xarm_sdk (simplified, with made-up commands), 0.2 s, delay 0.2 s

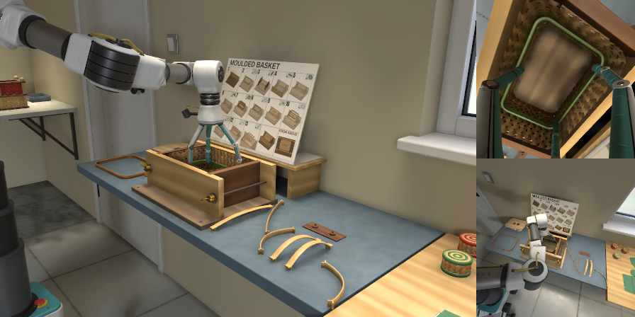R 504 -483 83, 0 -1 -100, 99 -11 0, 163, tips 0 -81 202, 79 46 200, -79 46 199. Base. Camera -347 -1384 483, 70 65 -28, 68 -73 0
arm.set_servo_cartesian([503.9, -482.7, 82.6, 179.9, 0.6, 84.0])
arm.set_gripper_position(793)
arm.move_thumb(0.0, -81.5, 201.8)
arm.move_index(79.2, 45.6, 199.6)
arm.move_middle(-78.9, 45.7, 199.3)
base.move(0.0, 0.0, 0.0)

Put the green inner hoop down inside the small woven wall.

arm.set_servo_cartesian([503.0, -483.2, 30.5, 179.9, 0.5, 83.5])
arm.set_gripper_position(850)
arm.move_thumb(0.0, -111.0, 192.0)
arm.move_index(82.2, 64.6, 193.6)
arm.move_middle(-81.2, 64.4, 194.6)
base.move(0.2, 0.0, 0.0)
